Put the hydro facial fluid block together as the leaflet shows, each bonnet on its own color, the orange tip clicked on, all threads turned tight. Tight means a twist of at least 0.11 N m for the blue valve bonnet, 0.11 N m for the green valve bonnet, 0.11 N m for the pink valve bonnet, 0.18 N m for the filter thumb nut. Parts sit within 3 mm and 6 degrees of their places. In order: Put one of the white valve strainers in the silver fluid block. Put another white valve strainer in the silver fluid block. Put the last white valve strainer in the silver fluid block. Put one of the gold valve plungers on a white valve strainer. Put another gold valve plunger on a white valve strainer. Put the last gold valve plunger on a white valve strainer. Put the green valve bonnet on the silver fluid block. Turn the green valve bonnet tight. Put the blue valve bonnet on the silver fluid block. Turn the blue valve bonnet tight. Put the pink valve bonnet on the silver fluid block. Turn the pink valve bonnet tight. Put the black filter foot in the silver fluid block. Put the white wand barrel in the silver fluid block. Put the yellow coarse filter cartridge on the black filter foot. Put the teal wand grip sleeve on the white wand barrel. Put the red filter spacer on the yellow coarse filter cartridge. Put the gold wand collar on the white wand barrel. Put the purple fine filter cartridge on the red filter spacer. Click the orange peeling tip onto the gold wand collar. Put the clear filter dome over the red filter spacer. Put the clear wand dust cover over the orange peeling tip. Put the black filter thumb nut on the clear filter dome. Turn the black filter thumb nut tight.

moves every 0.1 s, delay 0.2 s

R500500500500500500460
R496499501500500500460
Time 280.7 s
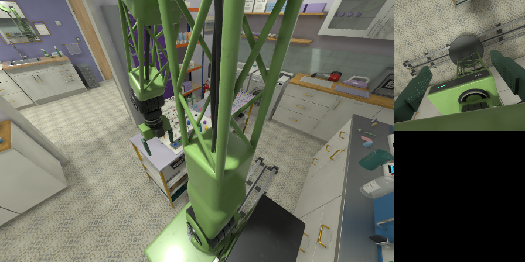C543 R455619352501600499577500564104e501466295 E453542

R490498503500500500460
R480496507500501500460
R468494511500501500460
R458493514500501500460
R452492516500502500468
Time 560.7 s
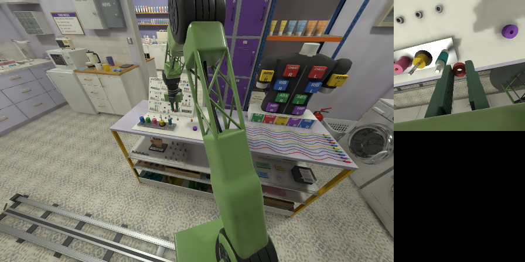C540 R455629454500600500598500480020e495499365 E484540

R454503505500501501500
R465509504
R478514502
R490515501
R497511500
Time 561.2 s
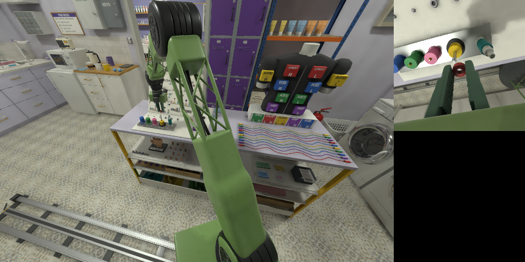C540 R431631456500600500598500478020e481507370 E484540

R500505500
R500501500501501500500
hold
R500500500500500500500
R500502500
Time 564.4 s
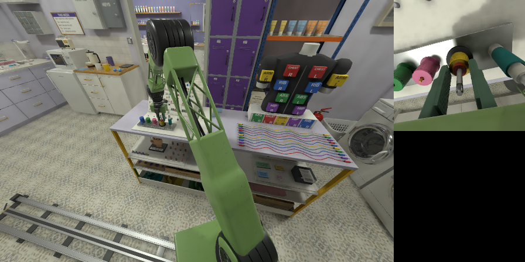C540 R430651457500600500597500478031e475516377 E484540

R500487500
R500474500
R500464500
R504463501
R508470504500499500500
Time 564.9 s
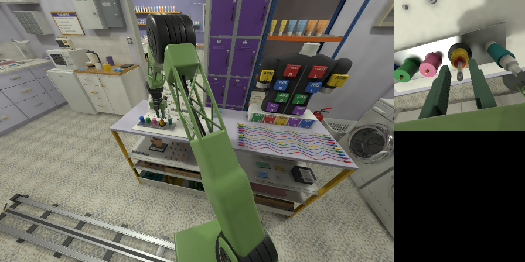C540 R430642457500600500597500478031e476513375 E484540

R517481509501493500500
R526491513502486500500
R536498519502482500500
R543499521502480500500
R546499523503479500500
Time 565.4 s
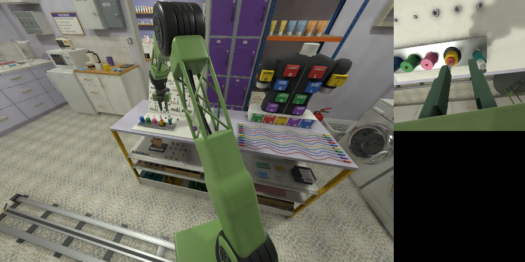C540 R439631461500600502600501492031e483508371 E484540

R546500524503479500500
R546500523503479500500
R546500523503479500500
R546500523502479501500
R546500523502478501500
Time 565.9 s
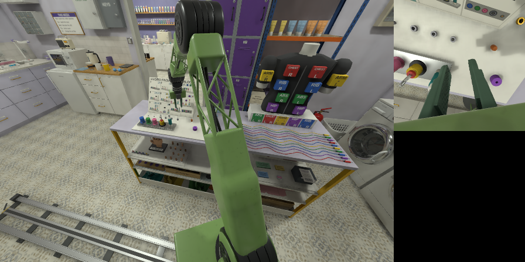C540 R464631474497600507595501532031e497507376 E484540

R546500523503478501500
R545500522503479501500
R542503521502478501500
R537507518502479501500
R526516513502487501500
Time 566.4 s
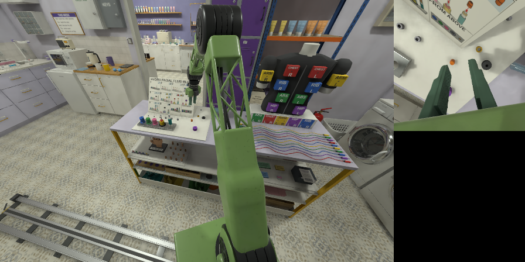C540 R490631486491599508573501568031e512508382 E484540

R516526508
R507533504
R502535501
R500535500
R500533500
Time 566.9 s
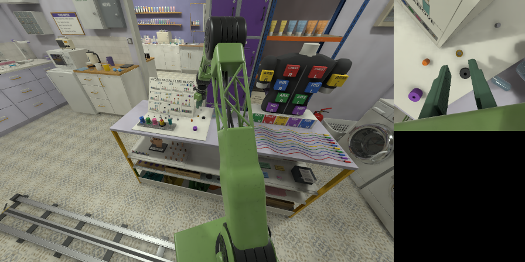C540 R500644492489599509562500579031e520514390 E484540

R500526501
R500516500
R500508499
hold
hold
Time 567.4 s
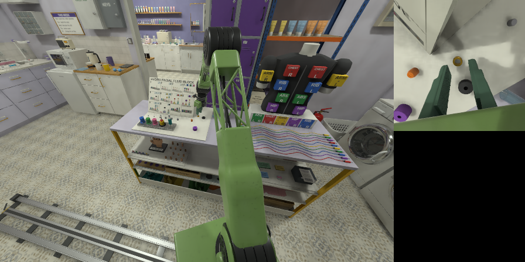C540 R500657492489599509562500579031e519521397 E484540

hold
R498506500
R497513499
R498516500
R500514500
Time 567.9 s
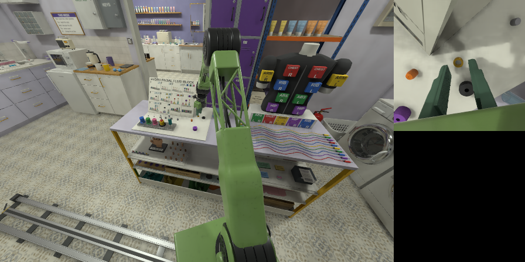C540 R500659492489599509562500579031e519522398 E484540

R500509500
R500503500500499500483
hold
hold
hold
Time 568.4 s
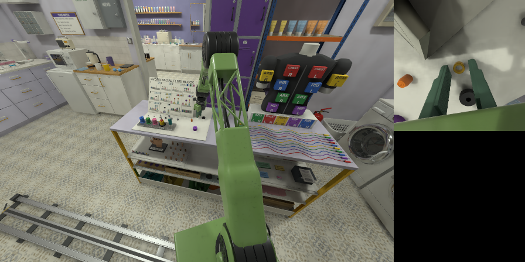C540 R500664491489599509561500579027e518524400 E484540

R500499500
R500494500
R499487499
R495481496
R491478493500501500500
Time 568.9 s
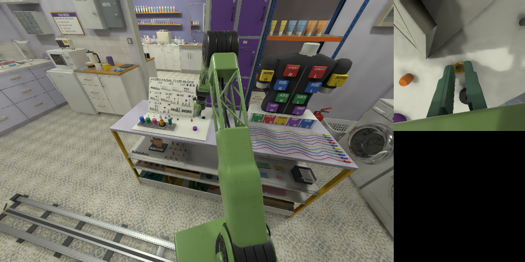C540 R500663491489599509561500579017e518524399 E484540

R489482493500506500500
R489489493499510500500
R485492490499512500500
R480487485500514500500
R472482479500518500500
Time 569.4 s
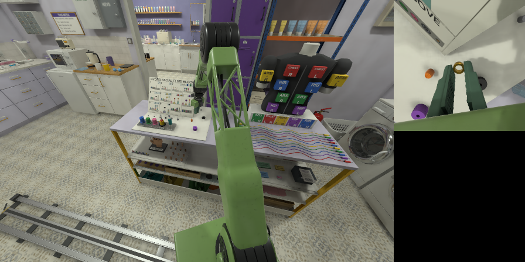C540 R494654488490599509569500572017e516518393 E484540

R466481475500521500500
R463479472500522500500
R463479473500522500500
R463479473499522500500
R463478473499523500500
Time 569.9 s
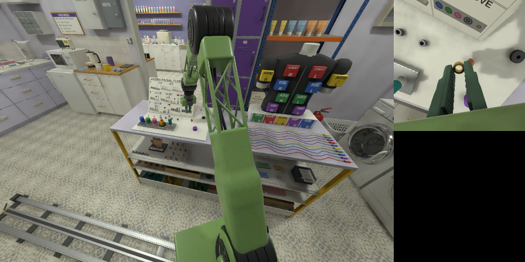C540 R477644475494599513591500542017e506509381 E484540

R463478472500523500500
R463480473500522501500
R468482476500520501500
R474485481500517500500
R481489486499515500500
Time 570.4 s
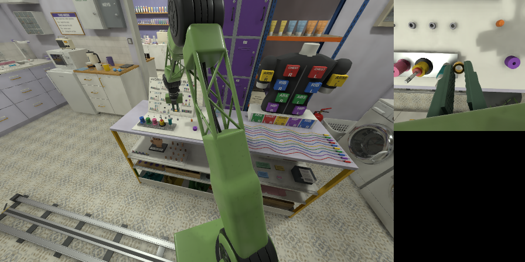C540 R457632460500599514600500500017e495501367 E484540

R488495491499513500500
R490501493500508500500
R489505492
R492510494
R497512497
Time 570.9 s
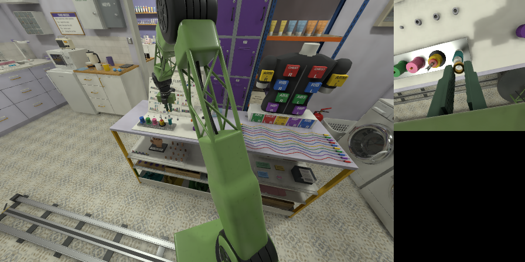C540 R448628453503599514598500478017e489498361 E484540

R499508500500500501500
hold
hold
hold
R500503500
R500506500
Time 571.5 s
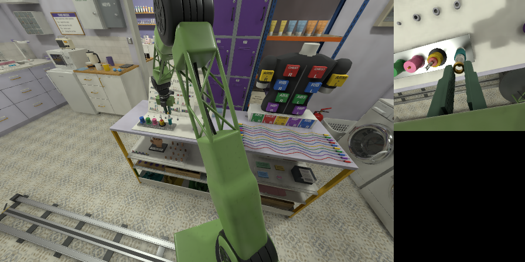C540 R446632452503599514598500478017e488500362 E484540

R500505500
R500503500
hold
R501501500
R501501500
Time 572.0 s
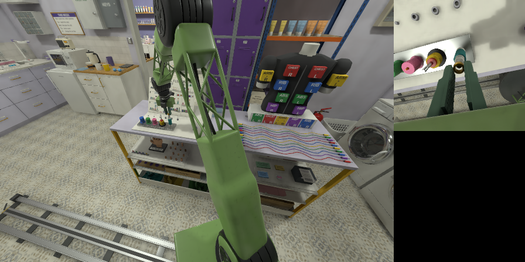C540 R446634452503599514598500478017e487500363 E484540

R500501501
R499501501
R499501500
hold
R500502500
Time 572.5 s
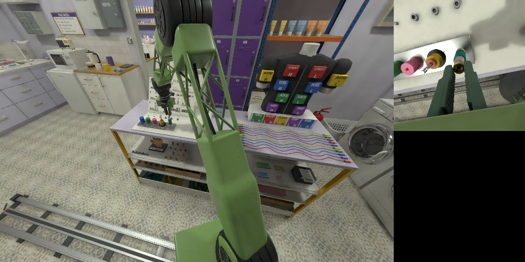C540 R446635453503599514598500478017e487501363 E484540

hold
hold
hold
R500504500
R500508500
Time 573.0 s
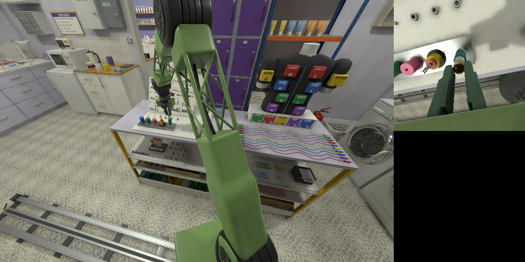C540 R446636453503599514598500478017e487501363 E484540

R500509500
R500506500500500500510
R500503500500500500509
hold
hold
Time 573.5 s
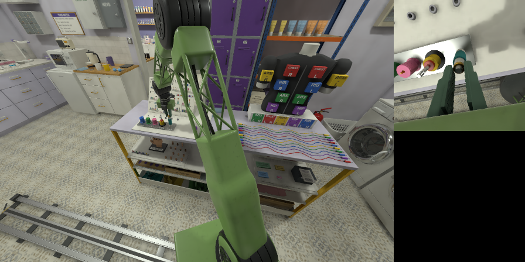C540 R446639453503599514598500478020e486502365 E484540

hold
R500494500
R500487500
R503478499
R508474499500500500524
R519479497499500500500
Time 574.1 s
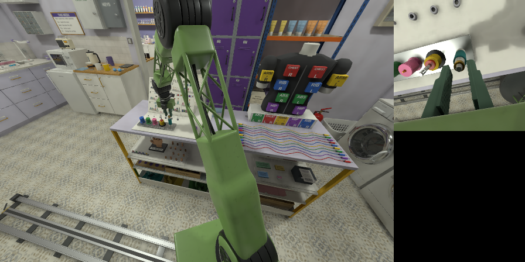C540 R446636453503599514598500478026e487501364 E484540

R531490496497500500500
R542497496496500501500
R549498494495500501500
R552500493495501501500
R551501493496500501500
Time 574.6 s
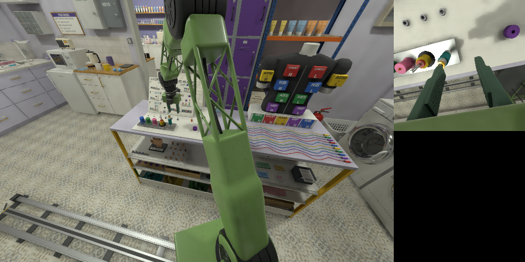C540 R459628451502599510598500478050e496495359 E484540

R550501493496500500500
R546504494496500500500
R534515496496500500500
R522523497
R510532499499500500500
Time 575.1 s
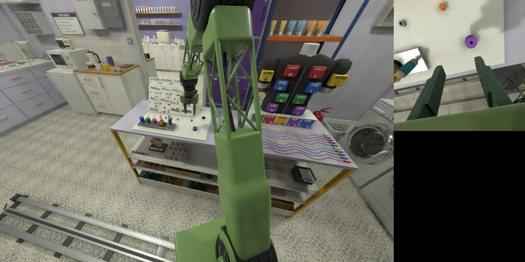C540 R487629447500600502597500478050e511492359 E484540

R504534500
R500535501
R500534499
R500526500
R500517500
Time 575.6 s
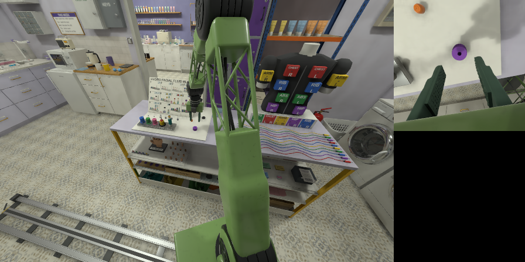C540 R493645446500600500597500478050e512498369 E484540

R500508500
hold
hold
hold
R499504500
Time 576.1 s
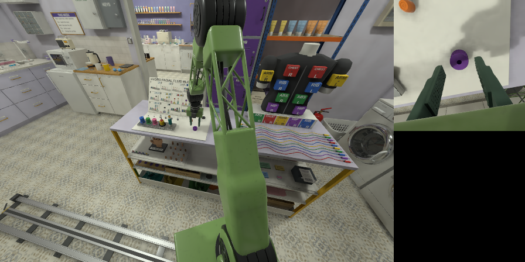C540 R493654446500600500597500478050e511502374 E484540

R499509500
R500516500
R500519500
R500516500
R500511499
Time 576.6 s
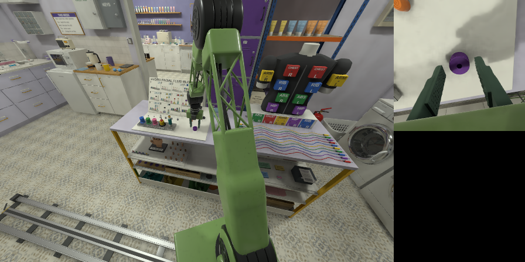C540 R493659446500600500597500478050e510504376 E484540

hold
R500502500
R500500500500500500479
hold
hold
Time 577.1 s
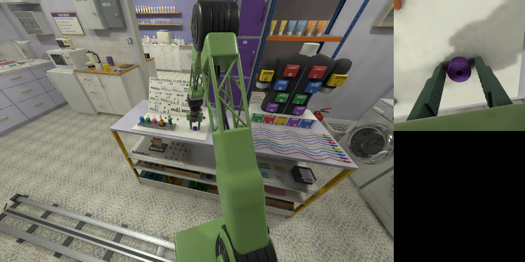C540 R493663446500600500597500478050e509506379 E484540

hold
R500499500
R500493500
R500485500
R500473500
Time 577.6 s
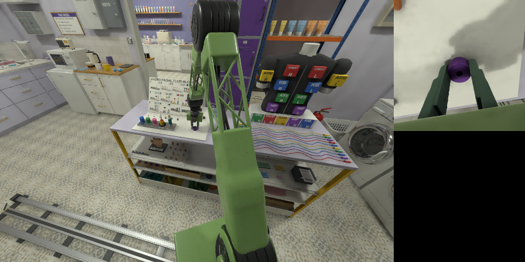C540 R493662446500600500597500478031e509506379 E484540

R500461500
R500452500
R499450500
R495454500
R490461501
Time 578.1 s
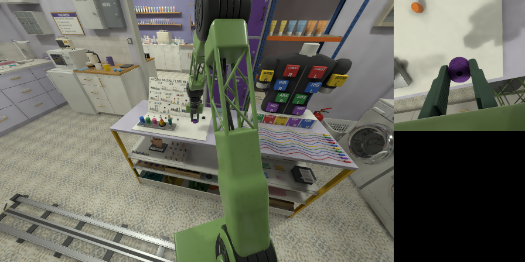C540 R493643446500600500597500478031e512498369 E484540

R477474504
R465487506
R455496508
R450499508
R447500508
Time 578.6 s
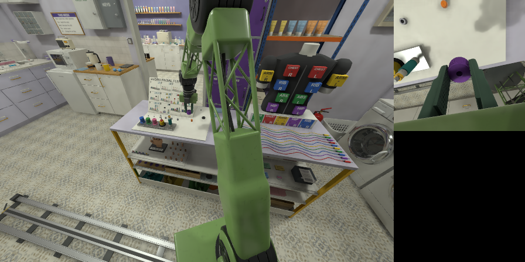C540 R481627448500600500597500478031e509493360 E484540

R447500509
R447501509
R448500508
R449500508
R451501508
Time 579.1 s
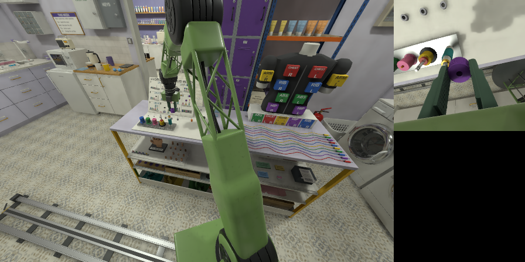C540 R451627453500600500597500478031e494499365 E484540

R460507506
R473512504
R486515503
R494514501
R499508500
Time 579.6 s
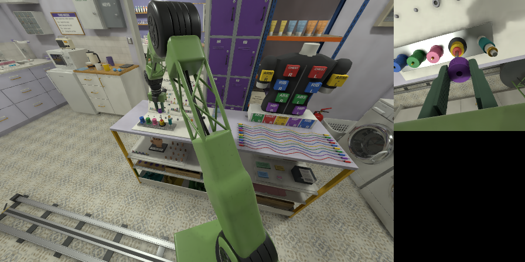C540 R430631456500600500597500478031e480507369 E484540

hold
hold
hold
R500504500
R500506499
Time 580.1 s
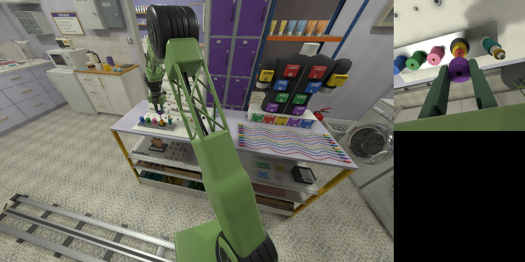C540 R430634457500600500597500478031e479509371 E484540

R500506499
R500503499
R500502500
R500501501
hold
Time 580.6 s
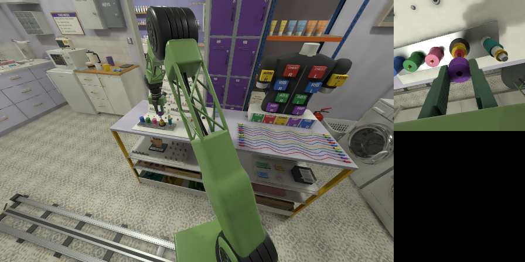C540 R430636456500600500597500478031e478510371 E484540

R500501501
hold
R499501500
R499501499
R500502500
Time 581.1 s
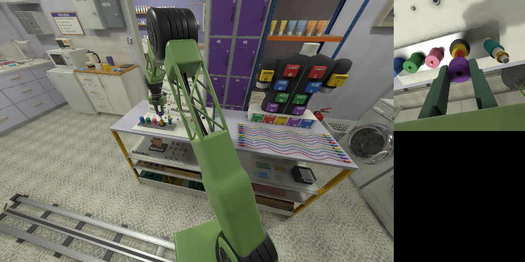C540 R430637457500600500597500478031e478510372 E484540

hold
hold
hold
R500505500
R500511500
R500518500
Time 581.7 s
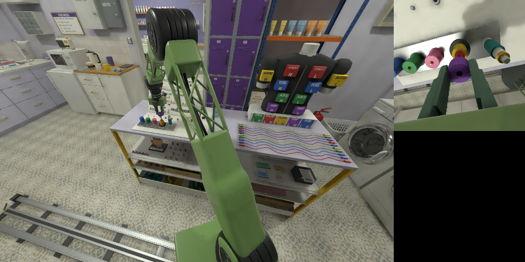C540 R430637457500600500597500478031e478510372 E484540

R500522499
R500520500
R500511500500500500511
R500503500
R500501500
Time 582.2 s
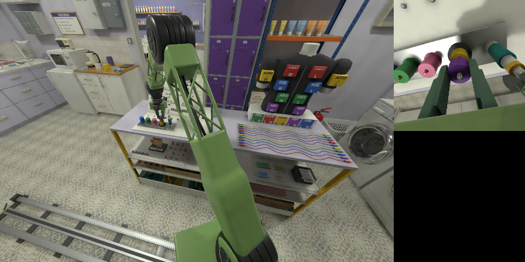C540 R430646456500600500597500478031e476514375 E484540

hold
R500498500
R500493500
R500485500
R500473500
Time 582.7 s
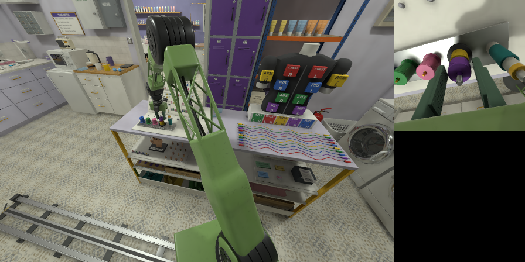C540 R430647456500600500597500478042e476514376 E484540

R502465500
R509469502
R519478506500500500486
R532490510
R543497514
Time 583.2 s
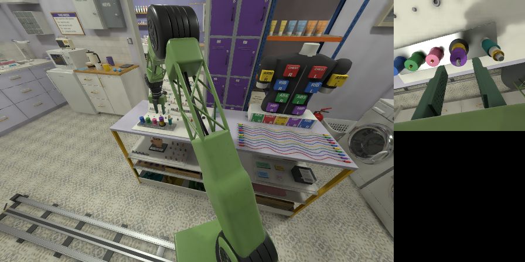C540 R431633457500600500597500478042e480509371 E484540

R550500516
R552500516
R552500516
R552500516
R551500516
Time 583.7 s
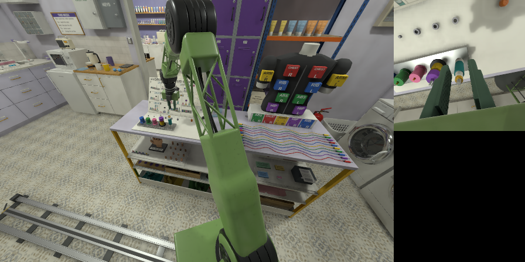C540 R455630464500600500597501478028e493506373 E484540

R549502515
R540510513
R529519509
R515529505
R506534502
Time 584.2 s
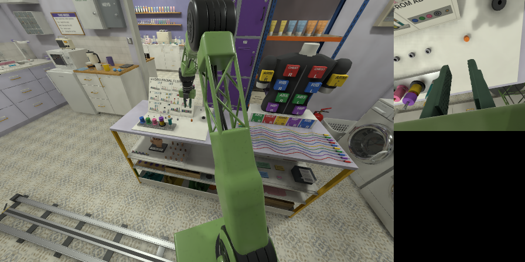C540 R481632472499600500597501478028e507506378 E484540

R501537501
R500536500
R500527500
R499518500
R499508500
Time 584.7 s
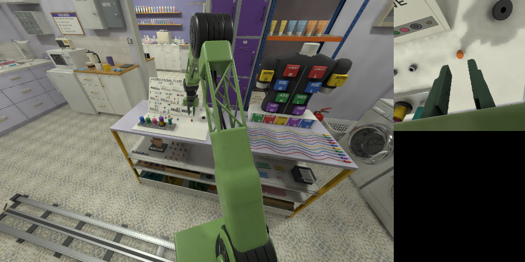C540 R486650474500600500597500478028e507513387 E484540

hold
hold
hold
R501505500
R501510500
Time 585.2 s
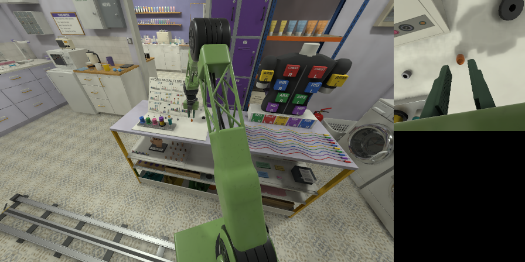C540 R486655474500600500597500478028e506515389 E484540

R501516500
R501518500
R501516500
R500511500
R499505500
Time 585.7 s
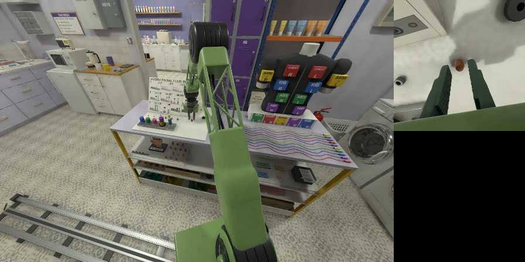C540 R486661474500600500597500478028e506518392 E484540

hold
R500500500
R500500500500500500480
hold
R500500500
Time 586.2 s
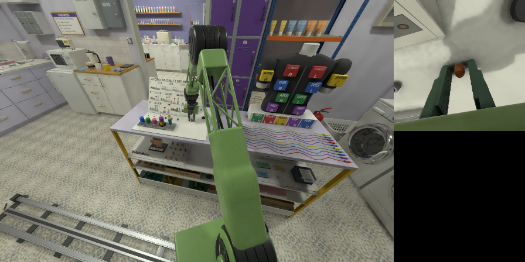C540 R486664474500600500597500478028e506520393 E484540

hold
hold
hold
R500497500
R500491500
